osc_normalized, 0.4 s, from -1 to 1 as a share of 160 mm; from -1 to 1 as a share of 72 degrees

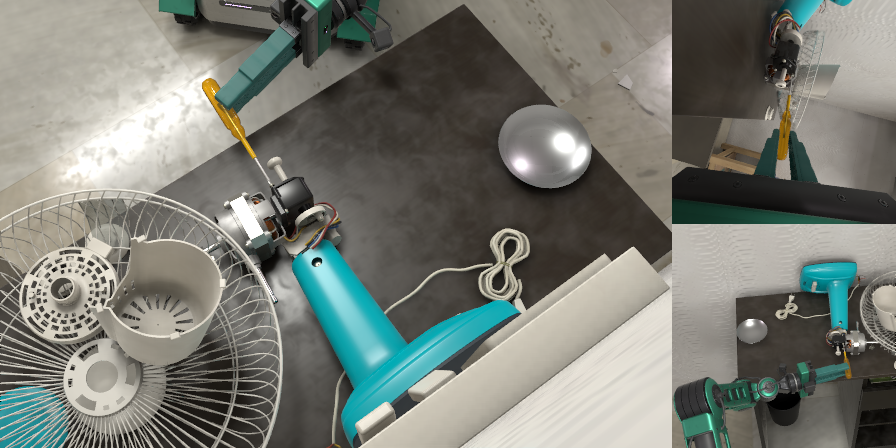R 969 157 81, 85 -52 -8, 12 5 99, 17. Camera 1404 372 901, -34 -6 -94, -17 98 0

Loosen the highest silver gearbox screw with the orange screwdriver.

[-0.007, -0.022, 0.016, 0.201, 0.175, -0.039, 1.00]
